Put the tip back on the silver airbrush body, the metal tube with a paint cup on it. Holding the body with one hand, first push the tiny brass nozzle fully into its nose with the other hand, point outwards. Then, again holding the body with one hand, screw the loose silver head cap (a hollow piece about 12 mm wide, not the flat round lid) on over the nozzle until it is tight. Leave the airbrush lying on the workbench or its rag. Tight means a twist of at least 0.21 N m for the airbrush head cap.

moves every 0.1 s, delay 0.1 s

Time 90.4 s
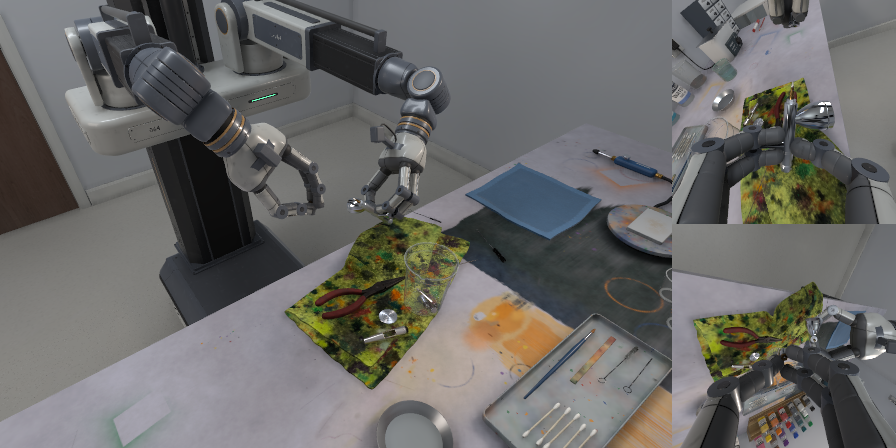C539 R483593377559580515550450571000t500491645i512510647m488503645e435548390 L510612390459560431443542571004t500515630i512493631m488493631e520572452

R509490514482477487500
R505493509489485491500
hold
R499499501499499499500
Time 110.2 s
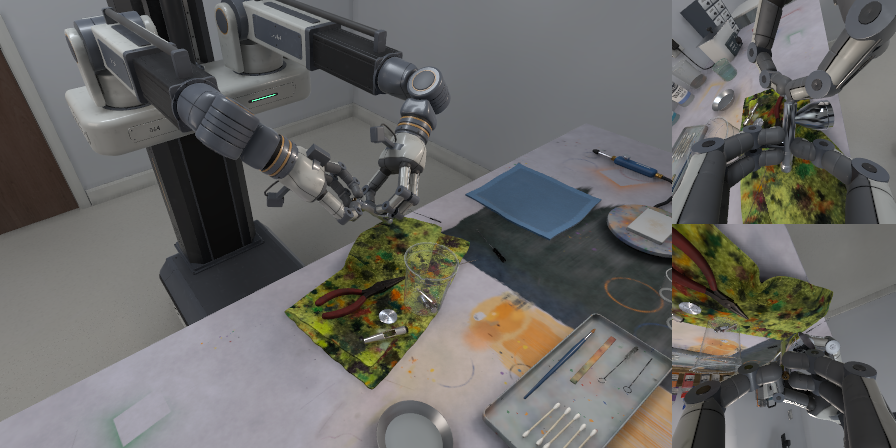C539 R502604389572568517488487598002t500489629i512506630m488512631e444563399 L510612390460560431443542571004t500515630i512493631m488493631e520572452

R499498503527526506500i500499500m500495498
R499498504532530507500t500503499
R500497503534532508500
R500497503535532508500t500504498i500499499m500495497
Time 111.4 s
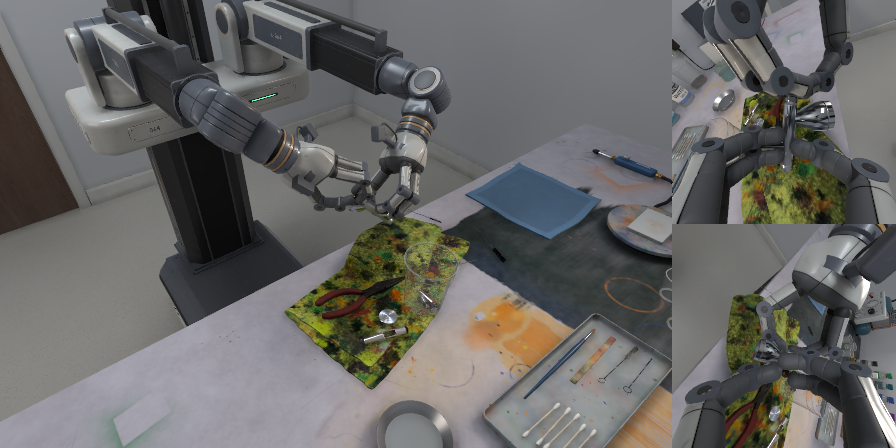C539 R502602390572567518569434470000t500490630i512502628m488510631e444562400 L511611390459560431443542571005t500515630i512493630m488493632e520572453

R502497500535532508500
R502497499535533508500
R501497499534533508500
R501497499534532508500
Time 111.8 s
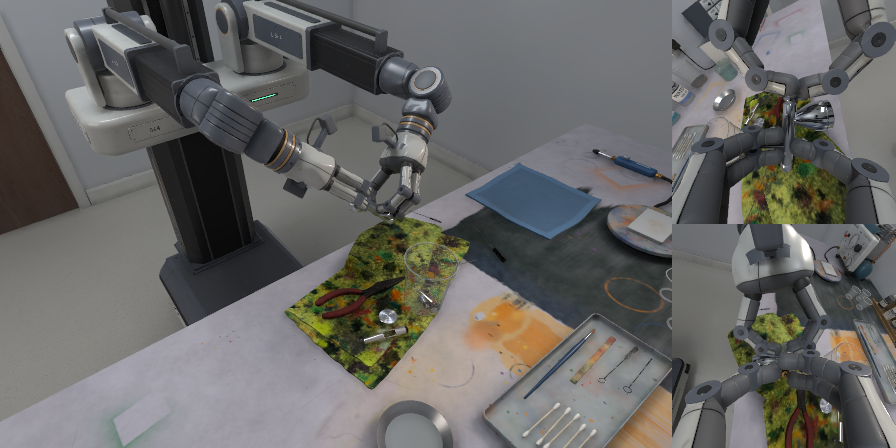C539 R503602390572567518548471417000t500489630i512502628m488510631e445562400 L511611390459560431443542570005t500515630i512493631m488493631e520572452

R501498498534532507500
R501498497535532507500
R501498497535533508500
R500499497534533508500
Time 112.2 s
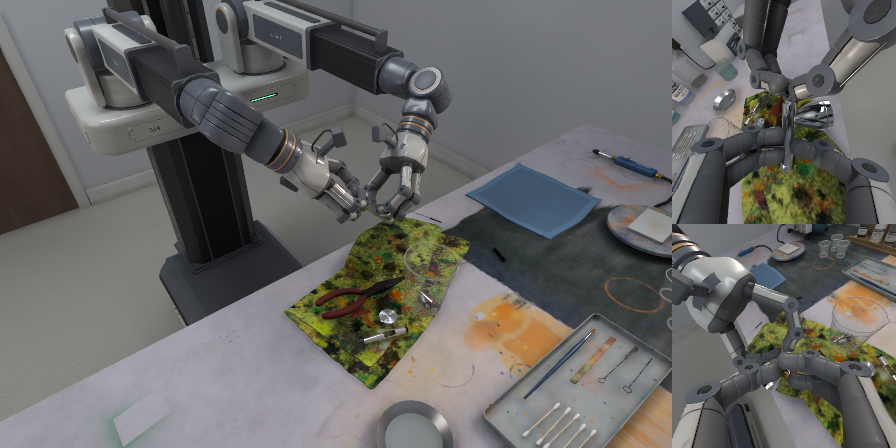C539 R503602389572567518505521402000t500489630i512502628m488510631e445562399 L511611390459560431442542570005t500514630i512492631m488493631e520572452

R500499498534532508500
R500499498534532508500
R499500498534533508500
R499500498534533508500
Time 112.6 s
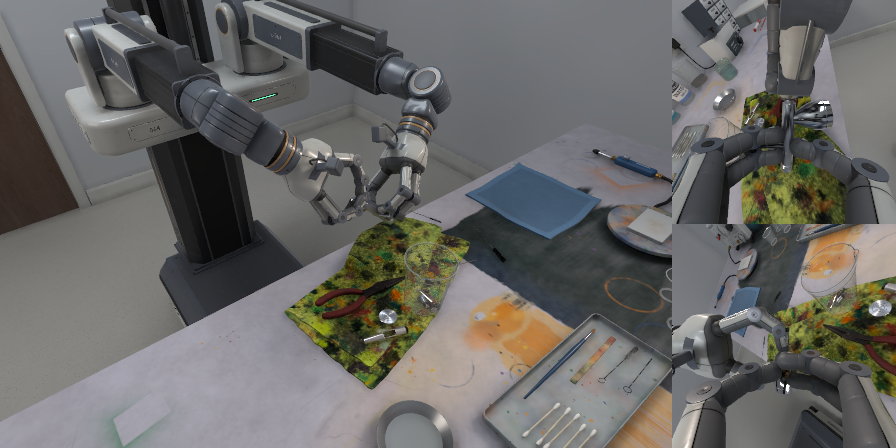C539 R503602388572568518459561432000t500490630i512502628m488511631e445561399 L511611390460560431442541570005t500514630i512492631m488493631e520572452

R499500498535533508500
R498500498535532508500
R498501499534532507500
R498501499534533508500
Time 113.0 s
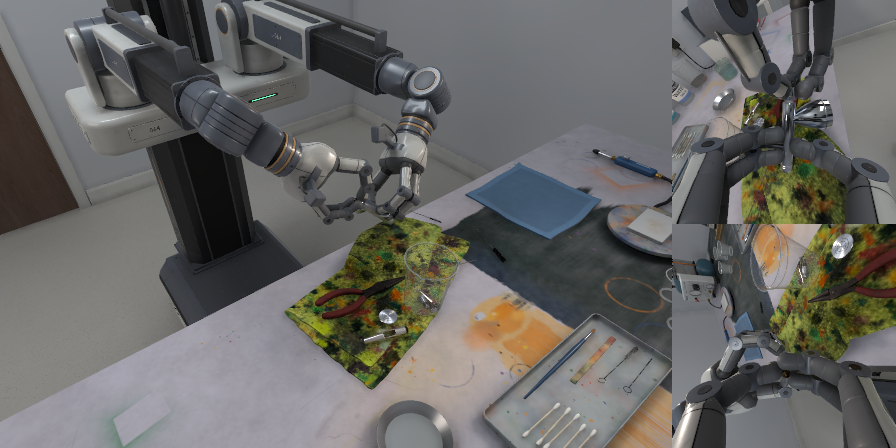C539 R503602388571568518432573493000t500490630i512502628m488511631e445562398 L511612390460560431442542570005t500514630i512492631m488493631e520572452

R498501500534533508500
R498501500531529507500
R498500500524523505500
R498500500515515504500
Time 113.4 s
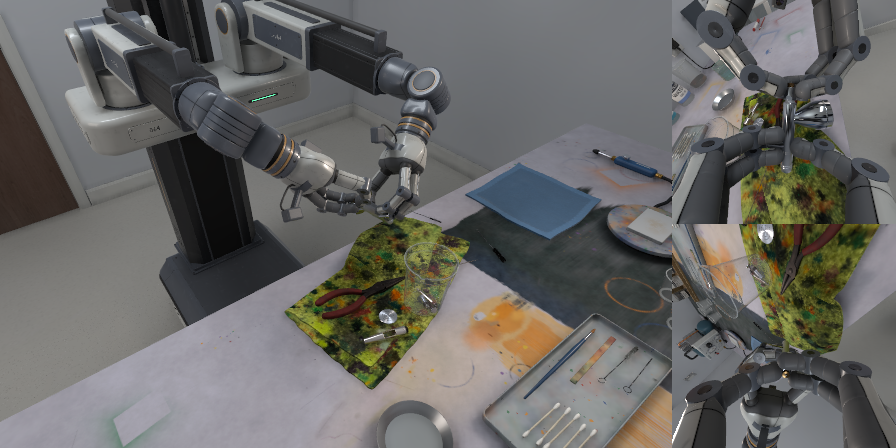C539 R502603388572568517436554555000t500490630i512502628m488511631e444562398 L511612390460561431443542571005t500515630i512493631m488493631e520573452

R499500501507507502500
hold
hold
R499499500
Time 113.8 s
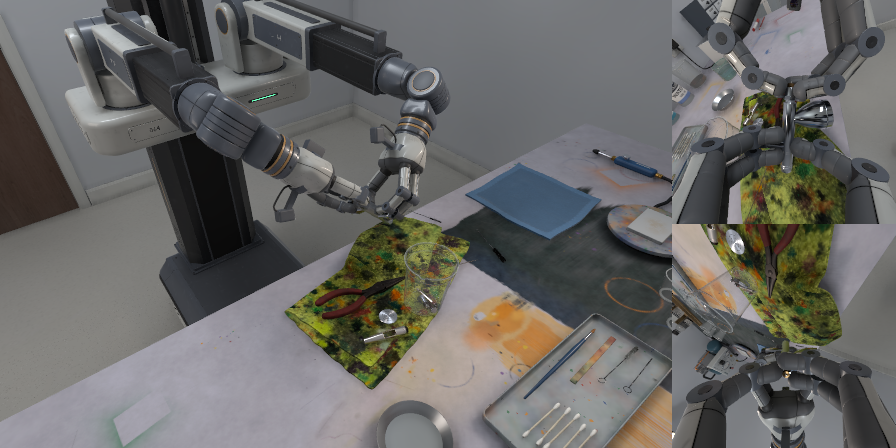C539 R502603388571568517443542570000t500490630i512502628m488511631e444563398 L510612390460561431443542571005t500515630i512493631m488493631e520573452

Rt500503498m500496498
Rt500500499m500499500
Rt500498500i500502500m500502500
Rt500497500i500503500m500503500
Rt500496500i500505500m500505500
Rt500494500i500511501m500507500
Ri500510502m500504500
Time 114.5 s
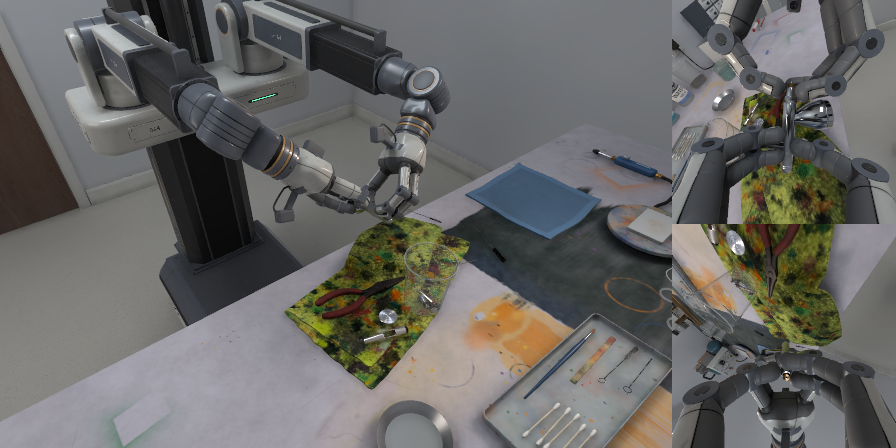C539 R502604388571568517443543570005t500487630i512505628m488513631e444563398 L510612390460561431443542571005t500515630i512493631m488493631e520572452

Ri500508502m500501500
Ri500505502
hold
hold
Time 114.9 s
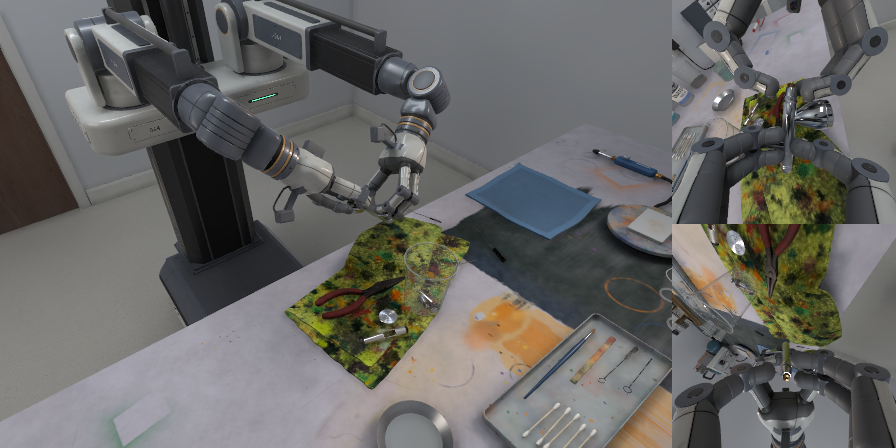C539 R502603388571568517443543570016t500483629i512515630m488517631e444563398 L510612390459560431443542571005t500515630i512493631m488493631e520572452

hold
R500498502
R501496504
R502494506
R503494506
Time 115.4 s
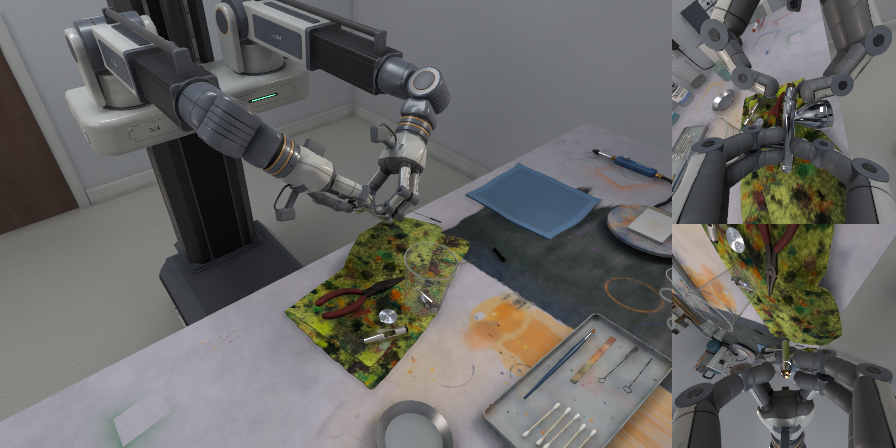C539 R502603389571568517443543570017t500482629i512516631m488516631e444562399 L510612390459560431443542571005t500515630i512493631m488493631e520572452

R502495505496496499500
R500497503488489497500
R498499503478479495500
R498500502468470492500
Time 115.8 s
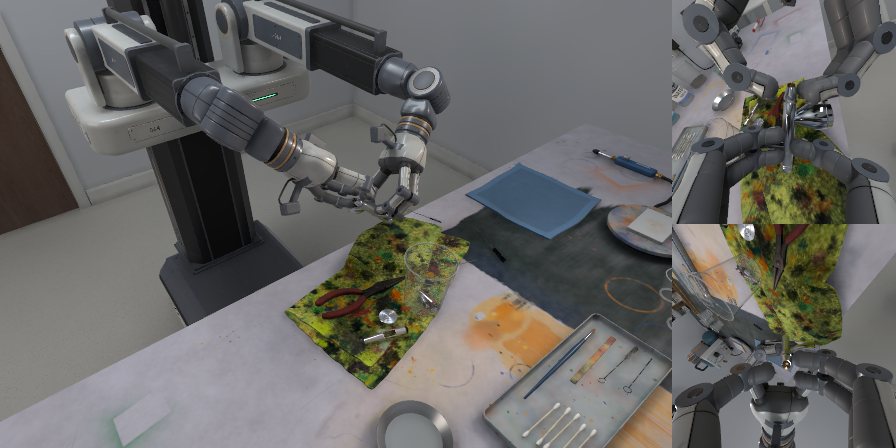C539 R503602390572568517437552558017t500482629i512516631m488516631e445561400 L510612390459560431443542571005t500515630i512493631m488493631e520572452

R498501502462465491500
R497501502460463490500
R497500501459463490500
R497500500459463491500
